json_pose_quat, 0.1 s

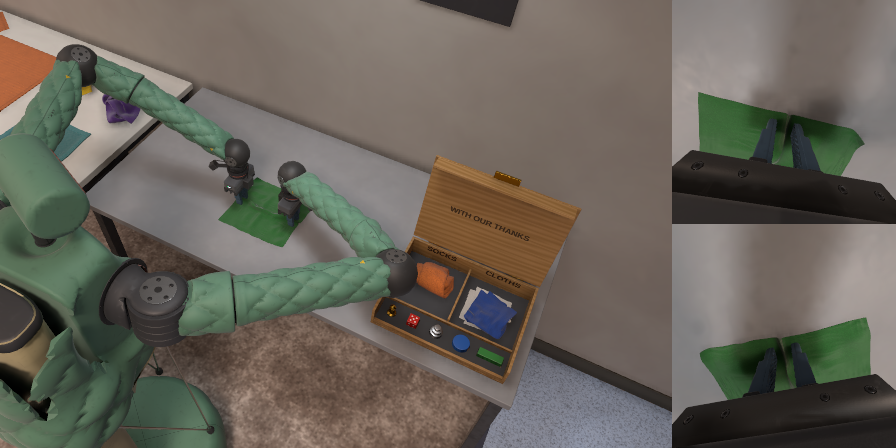R 690 -244 813, 0 0 -100, -100 5 0, 22. L 697 -45 813, 0 0 -100, 100 -5 0, 22. Base. Camera -353 -814 2258, 58 23 -78, 42 -91 4
{"right": {"position": [0.690, -0.244, 0.813], "rotation": [0.000, 0.688, -0.725, -0.002], "gripper": 0.022}, "left": {"position": [0.697, -0.045, 0.813], "rotation": [0.001, 0.724, 0.690, -0.001], "gripper": 0.022}, "base": [0.000, 0.000, 0.000]}

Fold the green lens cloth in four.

{"right": {"position": [0.689, -0.244, 0.812], "rotation": [0.000, 0.689, -0.725, -0.002], "gripper": 0.018}, "left": {"position": [0.697, -0.045, 0.812], "rotation": [0.000, 0.724, 0.690, -0.001], "gripper": 0.018}}
